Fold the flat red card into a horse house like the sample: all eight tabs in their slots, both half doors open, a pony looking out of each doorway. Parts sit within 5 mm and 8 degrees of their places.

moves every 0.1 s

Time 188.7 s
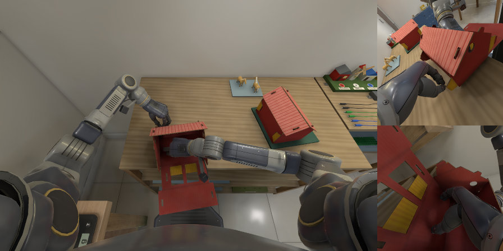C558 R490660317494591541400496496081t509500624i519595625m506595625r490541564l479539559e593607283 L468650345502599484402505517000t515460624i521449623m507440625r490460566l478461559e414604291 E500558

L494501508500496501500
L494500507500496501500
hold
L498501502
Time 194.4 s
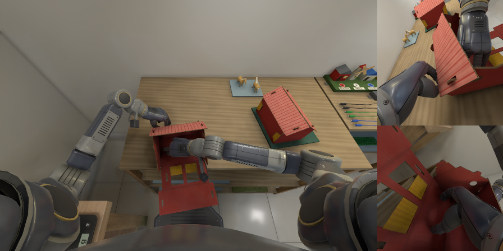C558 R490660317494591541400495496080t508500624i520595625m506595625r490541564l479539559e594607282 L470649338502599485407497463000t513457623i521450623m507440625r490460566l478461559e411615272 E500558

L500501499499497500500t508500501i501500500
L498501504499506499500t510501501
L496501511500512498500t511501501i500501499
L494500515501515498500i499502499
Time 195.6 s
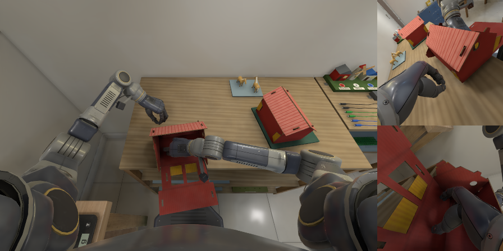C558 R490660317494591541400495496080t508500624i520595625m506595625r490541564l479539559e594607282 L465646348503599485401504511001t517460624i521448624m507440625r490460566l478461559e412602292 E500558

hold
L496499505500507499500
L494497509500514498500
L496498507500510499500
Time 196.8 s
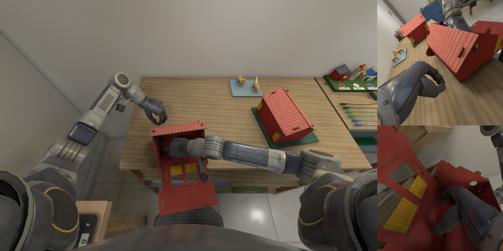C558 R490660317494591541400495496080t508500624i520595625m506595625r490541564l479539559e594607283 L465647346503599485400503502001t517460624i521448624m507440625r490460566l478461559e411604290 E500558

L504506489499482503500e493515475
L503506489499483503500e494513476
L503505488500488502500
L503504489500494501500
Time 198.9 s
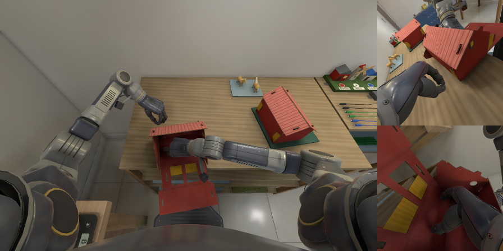C558 R490660317494591541400495496080t508500624i519595625m506595625r490541564l479539559e594607283 L464647349502599485402505520001t516460624i521449623m507440625r490460566l478461559e412602293 E500558

L496496510500515497500
L497498506500509498500
hold
hold
L499501501
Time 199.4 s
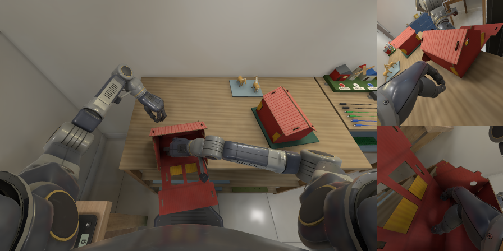C558 R490660317494591541400495496080t508500624i519595625m506595625r490541564l479539559e594607283 L463645350503599485405507531001t516460624i521449624m507440625r490460566l478461559e415598298 E500558

hold
R505511500
R505497491500500494500
R503490487
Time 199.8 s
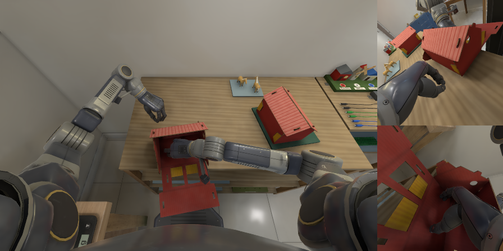C558 R491658313497591541400499496082t514499625i522596625m506595625r490541564l479539559e595607280 L463646350503599485405507530001t516460624i521449624m507440625r490460566l478461559e415597297 E500558

R501491491500500498500t502501500m500499500
Rt500498500i501500500m500501500r500499502l500500501
hold
R500500498
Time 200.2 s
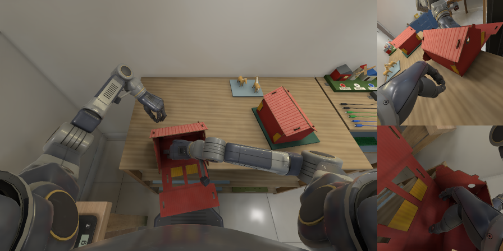C558 R492657312498591541400500496084t515498625i524596626m506596625r491540566l479539559e594607281 L463645350503599485405507530001t516460624i521449624m507440625r490460566l478461559e415598297 E500558

R500492495500499500500t500507500i500492500m500491500 L496490497t499511500i503486502m500496500e494495501
R501477487t500510500i500489500m500488500 L487471493t499519500i502479502m500487500e485491497
R505464482498498500500i500489500m500488500 L482459485501497499500t500526500i502475501m500480500
R509458481496498501500t500508499i500489500m500488500 L482459476502491498500t500527500i501474500m500476500
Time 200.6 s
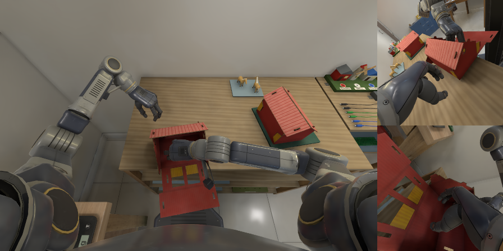C558 R493645306497592539400499494061t515507625i524584626m506583626r491540566l479539559e596605281 L458632345504599486404508527043t515482625i524425626m507423626r490460566l478461559e409596293 E500558

R513455484494498502500t500508500i500489500m500488500 L484466468503487498500t500525500i500475500m500477500
R515453487493498503500t500509500i500488500m500488500 L486471465504485498500
R520455492492498503500t500510500i500487500m500487500 L490474463504483498500e485519456
R528460500491497502500t500510500i500487500m500488500 L494476461505483497500e491519455
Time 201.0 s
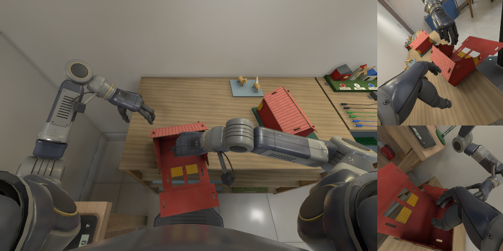C558 R501625302492596528401494491034t515519625i524568626m506567626r491540566l479539559e604595284 L452620330510599495401510503084t515503624i524404626m507404626r490460566l478461559e400604275 E500558

R536468509490497501500t500511500i500494500m500494500 L502479460506484498500
R542477517489497500500t500512500i500496500m500497500 L513484459507485499500
R545484523489497500500t501510497i499493498m500494497r500500499l500500499 L526491461508488501500
R545487526490497501500t500503500i500498500m500499500l500499500 L537499466508492502500
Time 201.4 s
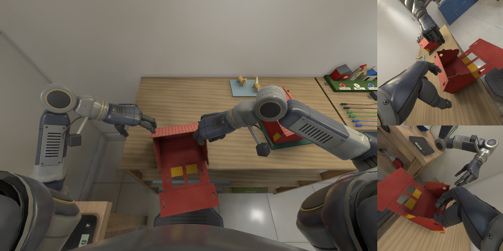C558 R519615310490599513401492487012t515532623i523559625m506559624r491540566l479539559e616583277 L460614314510599509402511483084t515503624i523404626m507404626r490460566l478461559e404614257 E500558

R541490530490497500500t501509498i499496499m500496499 L543506471508495503500
R536494535490497499500t502520493i499492497m500492496r500500498l500500498 L545509475508496504500e530520483
R523500539493497498500t500499500i500502500m500502500r500500501l500501500 L543511479508497504500e530517484
R507507539496499497500l500500501 L539512482507498503500e531515483
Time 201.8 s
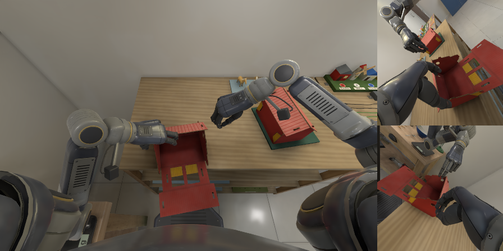C558 R532614325491600500402491484003t516540622i523558624m506557623r491540565l478539559e616580279 L478618304503598521403508479084t515503624i523404626m507404626r490460566l478461559e417624249 E500558

R496511538498500496500 L535513484507498503500e523510483
R491513535500500496500 L528518491507498503500e497499489
R488513532501500496500 L522524497506498503500e478491496
R486515531501500497500 L518531501506498504500e477490500
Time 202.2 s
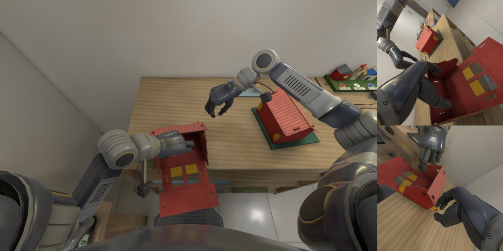C558 R528620341497600499401496484014t515532624i523561625m506561625r491540566l478539560e608577292 L491627302498595531403505476084t515503624i523404626m507404626r490460566l478461559e418624244 E500558

R482519531500499497500 L515538506506499505500e480490501
R479524528498497497500 L511544512506499505500e485492502
R476527518495496497500 L507543515505499504500e491496501
R475529508493495498500 L503539517504499503500e497499501
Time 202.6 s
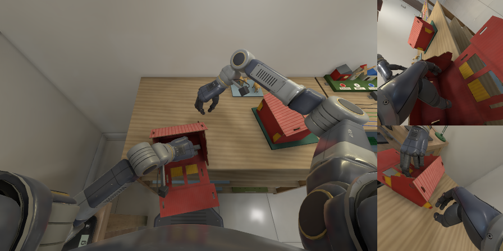C558 R519631351501600492402499479014t515532624i523561625m506561625r491540566l478539560e594578304 L495644308491592538403501474084t515503624i523404626m507404626r490460566l478461559e413622245 E500558

R475528501493495499500 L499532518502499502500e500500501
R479525497493495499500 L497526518e502501501
R489514497 L496522517e502501502
R497503498 L496520514e502501502
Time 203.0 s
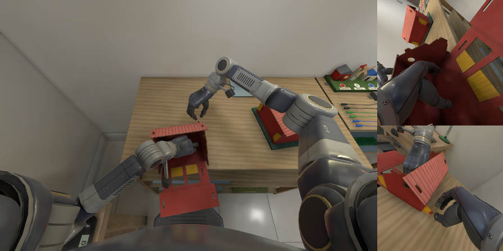C558 R512639351503599484404499473014t515532624i523561625m506561625r491540566l478539560e582581309 L494656316489591539404500473084t515503624i523404626m507404626r490460566l478461559e414622245 E500558

R500499499 L498517508e500501501
L499515503e499500500
L499516501
L497520502i502498500
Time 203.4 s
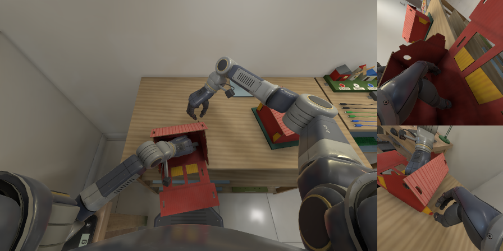C558 R512639351503599485404499474014t515532624i523561625m506561625r491540566l478539560e582581311 L495659319493591541403504474084t513504624i521407626m507404626r490460566l478461559e413622247 E500558

L496520503
Li503496500
Lt505498501i504495500
Li504494499
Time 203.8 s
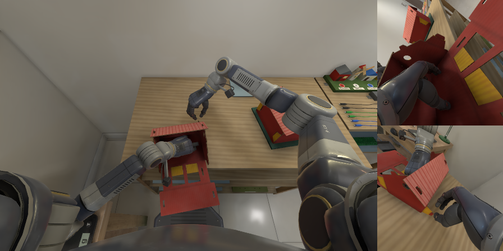C558 R512639352503599485404499474014t515532624i523561625m506561625r491540566l478539560e582581311 L495659319494591541403505474085t511505624i520407626m507404626r490460566l478461559e413621247 E500558

Lt506497501i505493499
Lt507496501
R502500503 Lt508496501i506492499
R502500505
R502500504 Lt509496501i507492499
L496519503t509495501i508492499
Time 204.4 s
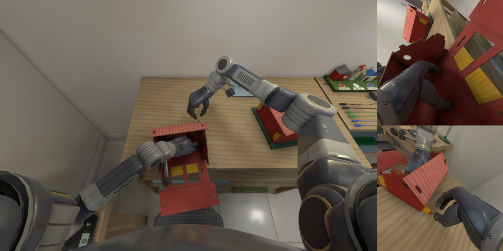C558 R512639353503599485404499474014t515532624i523561625m506561625r491540566l478539560e581581311 L495659319493591541403504474084t512504624i521406625m507404626r490460566l478461559e413621247 E500558

Lt509495501i508491499
R501501502 Lt509495501i509491499
R501502502 Lt509495501
R501508500 Li509491498
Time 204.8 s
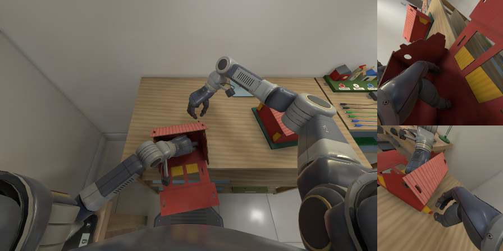C558 R512639353503599485404499474014t515532624i523561625m506561625r491540566l478539560e581581311 L495659319493591541404504474084t514503624i523405626m507404626r490460566l478461559e413621247 E500558

R501514497500499500500 Lt509496501
R502517497
R502516499 Lt509496501i509491498
R501515499
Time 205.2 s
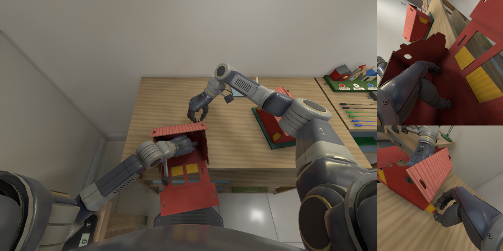C558 R513646351503599485404499473014t515532624i523561625m506561625r491540566l478539560e581585310 L495659319493591541404504474084t514503624i524405626m507404626r490460566l478461559e413622247 E500558

R501514499 Lt509496501
R502509500
Lt509496501
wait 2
Li508491497
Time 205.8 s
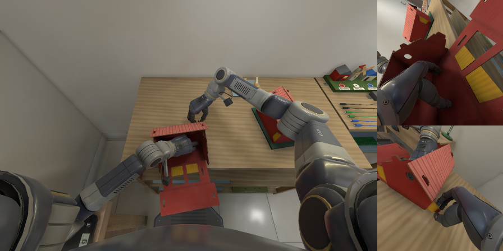C558 R513649350503599485404499473014t515532624i523561625m506561625r491540566l478539560e580587309 L495659319493591541404504473084t515503624i524404626m507404626r490460566l478461559e413622247 E500558

R501501501 Li508490497
hold
Lt510496500
hold
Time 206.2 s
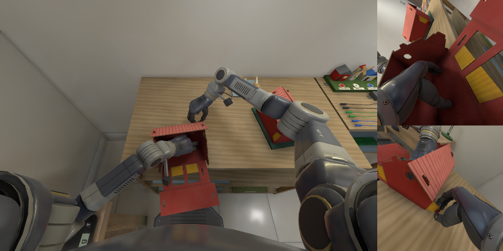C558 R513649350503599485404499473014t515532624i523561625m506561625r491540566l478539560e580587309 L495659319492591541404504473084t515502624i524404625m507404626r490460566l478461559e413622247 E500558

hold
hold
Rt500502500i500498500m500498500 Li508491499
Rt500504500i500496500m500496500
hold
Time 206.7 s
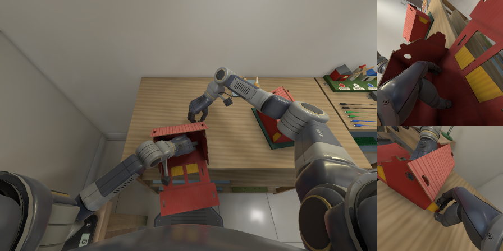C558 R513649350503599485404499473010t516534624i523559625m506559625r491540566l478539560e580587309 L495659319492591541404504474086t514503624i525400625m507404626r490460566l478461559e413622247 E500558

Rt499503500i500496500m500496500 Lt510496502
Rt499503500i500496500m500496500 Li506498499
Ri500496500m500496500 Li506500500
Rt500503500i500495500m500496500 Lt508496501i503500500
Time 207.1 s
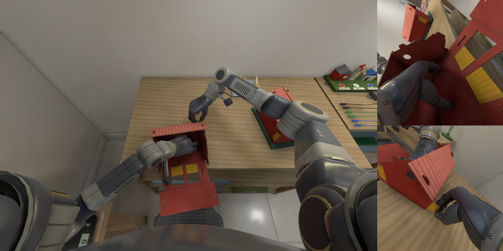C558 R512649350503599485404499473002t515537624i524555626m506554625r491540566l478539560e580587309 L495659319492591541404503473088t514504625i525397624m507404626r490460566l478461559e413622247 E500558

Ri500498499m500500499 Lt503488501i499507502m500505500r500500498l501500499
Rt502512495i499494497m500496497r500501498l501501498 Lt502478501i499513502m500510499r500500497l501500497
Rt503522490i497489495m499492495r500500497 Lt503468500i499518503m499514499r500500497
Rt503525488i497486494m499490495l501500497 Lt504472501i501517503m500507500r500500497l501500497
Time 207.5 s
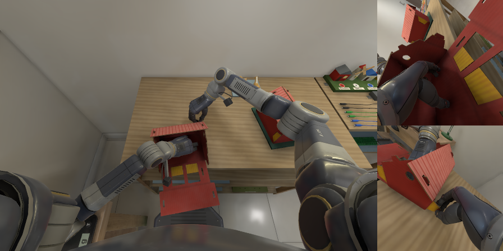C558 R513649351503599485404499473000t515542623i524554625m506550622r491540565l479540558e580587309 L495659319492591540403504474076t509497625i522398625m506414625r490460563l479461557e413622247 E500558

Rt503521490r499500497l500500497 Lt506486501i501515502m500499501r500500497
R501500500499499500500i496484493r500500497 Lt508498501i502512502m500493501r500500497l500500498
R501500500499493501500m500495498r500500497l500500498 Lt508502500i502510501m500493500r500500497l500500498
R501500500500487502500r500500497l501501498 Lt508504500i502508501m500494499l500500498
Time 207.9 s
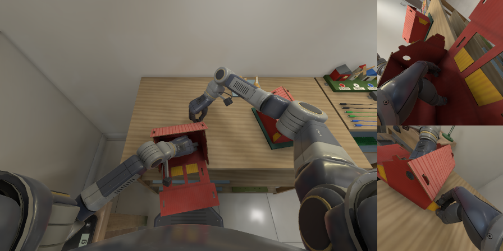C558 R512649350503599485405498469000t515543622i525554625m505547621r490540561l479540555e578586310 L496659319493591541403504475072t507492625i522400625m506411626r490460560l479461554e413622247 E500558

R500500500500485502500i495484493l501501498 Lt508505500i502507501r500499498l500499499
R500500500499484502500t503520491r500501497l500501498e481492509 Lt508506501i502506502m500497500r500498500
R500500500499484503500 Lt508507501l500499501
R500500501499484503500 Li503505501m500498500r499500502l500500502
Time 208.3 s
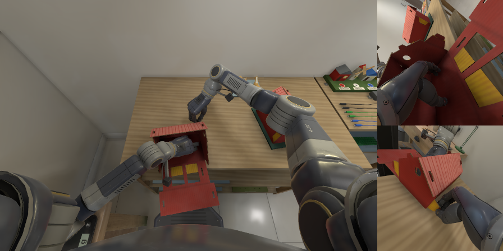C558 R512649350502599485415494448000t515543622i521555625m505546622r491541558l479541552e570584313 L496660319493591541403505475074t507493625i521401625m506406625r490459559l479460553e413622247 E500558

R500500501500485502500t502517493r499501499l500501498 Lt508508500i503504501r499500503l500500503
R500500501500485502500t502520491i499482492m500495497
R500501501500484502500r500501499 Lm500499500r500500502l501501502
R500501501499485501500r500501499 Lr500501502
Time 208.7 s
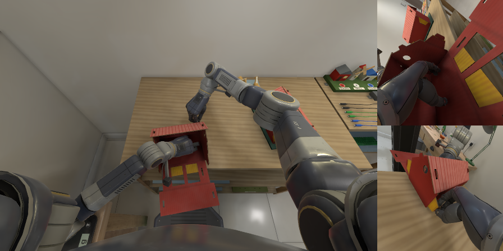C558 R511649350502599485430491430000t516545622i527553625m504545621r490541557l478542551e560582316 L496660319493591541403504475075t507493625i521401625m506405625r490459562l479460556e413622247 E500558

R502500500499490500500i493486493r500502499 Lt508509500l500501501
Ll500500501
Rt502516492i493484492 Lr500500501
hold
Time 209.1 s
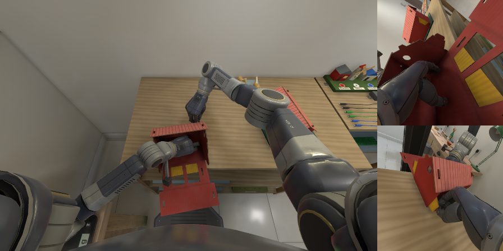C558 R512649350503599484436490424000t514546622i520556626m504545621r490543556l478542551e555581316 L496660319493591541403504475076t507493624i521401625m506404625r490460564l478461558e413622247 E500558

R500500501500500500500
Rt503517492i503479491
hold
hold
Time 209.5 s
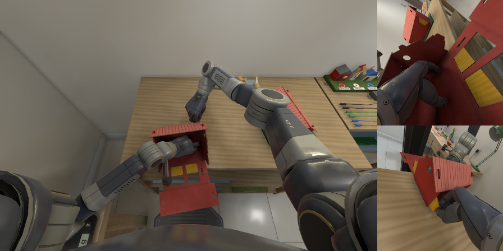C558 R512649350503599484436490424000t515545622i520555626m504544621r490543556l478542551e554581316 L496660319494591541403505475076t507493624i521401625m506404625r490460564l478461558e413622247 E500558

Ll501500501
Rt501514494i500483493
Rt500505498i500494498m500499499
Rt500499500i499501500m500501500
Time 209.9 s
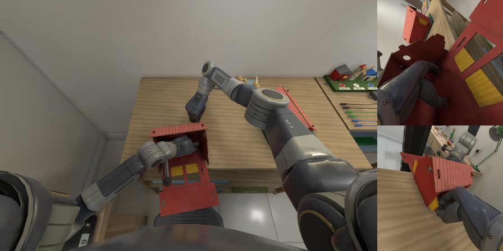C558 R512649350503599485436490424000t515545622i522555626m504544621r490543556l478542551e554581316 L496660319494591541403505475076t507493624i521401625m506404625r490460564l479461559e413622247 E500558

Rt500498500i498502500m500502500
Rt500497500i499503499m500504500
Rt499496500i499503500m499505501
Rt499493501i501504500m500510503r500499502l500499501
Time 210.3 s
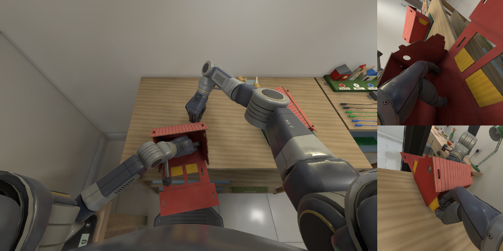C558 R512649350503599485436490424000t516542622i520559626m504548620r490543556l478542551e554581316 L496660319494591541403505475076t507493624i521401625m506404625r490460564l479461559e413622247 E500558

Rt499493502i502502500m500510504r500498506l500498505
Rt500495501i503501499m501509503r500499504l500498504
Rt500496501i502500500m502505502r500497504l501499506
R500501500500501500500m502503501r500498504
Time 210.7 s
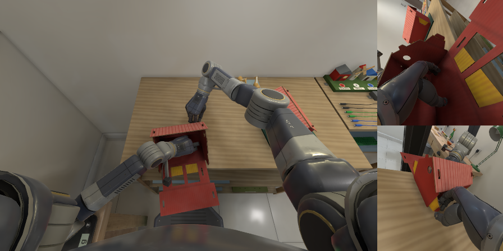C558 R512649350503599485436490424011t515534624i523561625m505559625r490541561l478539556e554581316 L496660319494591541403505475076t507493624i521401625m506404625r490460564l479461559e413622247 E500558

R499501501500507499500i501500500l501500504
R497500501501513498500r500500502l500500502
R497500501501516498500m500501500r500500502
R497500502500517498500r500501501e524502495
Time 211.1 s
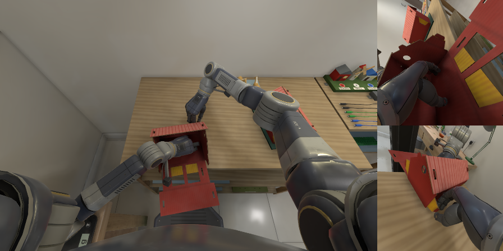C558 R511649350503599485424493435013t515533624i524561625m506560625r490539565l479539559e562583315 L496660319494591541403505475076t507493624i521401625m506404625r490460564l479461559e413622247 E500558

R496500504500518497500r500501501
R496500506500517497500
R497501509500513499500
R499501511501509499500
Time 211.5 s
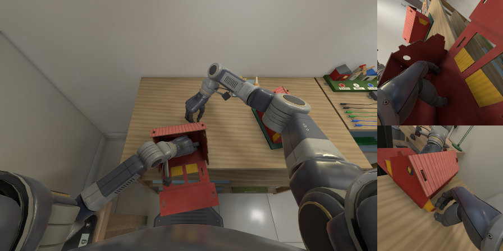C558 R509649353503599484411495456013t515533624i524561625m506561625r490540566l479539560e568584314 L496660319494591541403505475076t507493624i521401625m506404625r490460564l479461559e413622247 E500558

R500501508
R501500503500501500500
hold
hold
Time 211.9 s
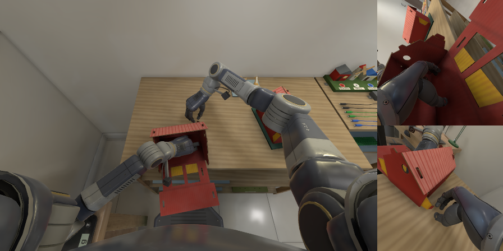C558 R509649355503599485409496459013t515533624i524561625m506561625r490540566l479539560e568584314 L496660319494591541403505475076t507493624i521401625m506404625r490460564l479461559e413622247 E500558

hold
hold
R499501501
R498501500
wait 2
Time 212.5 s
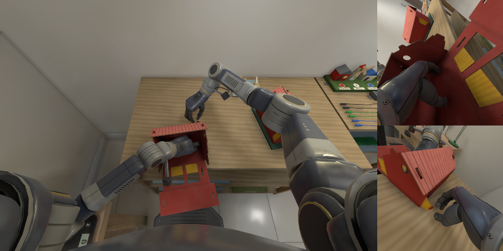C558 R509649355503599485409496459013t515533624i524561625m506561625r490540566l479539560e568584314 L496660319494591541403505475076t507493624i521401625m506404625r490460564l479461559e413622247 E500558

hold
Rt501510499i497489498
hold
Ri498491498
hold
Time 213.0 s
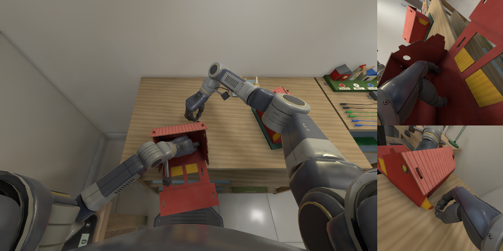C558 R509649355503599485409496459001t515541624i521552624m506561625r490540566l479539560e568584314 L496660319494591541403505475076t507493624i521401625m506404625r490460564l479461559e413622247 E500558

hold
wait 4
R504501501500507499500
R508502501500512498500
R510502500500510498500
